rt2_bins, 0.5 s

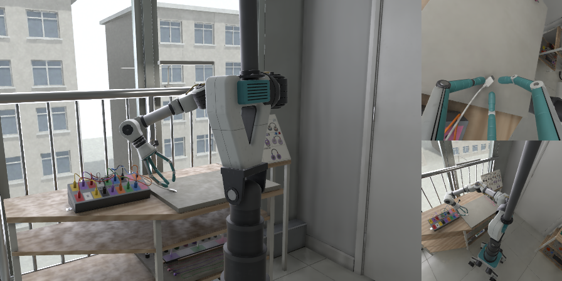R 516 -133 66, -43 -36 -83, -87 40 27, 32, tips 0 -22 200, 20 11 199, -19 11 200. Base. Camera -627 870 533, 65 -74 -18, -75 -66 -1

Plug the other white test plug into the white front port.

0 125 126 122 127 129 129 219 128 131 127 125 126 127 132 126 127 128 128 128
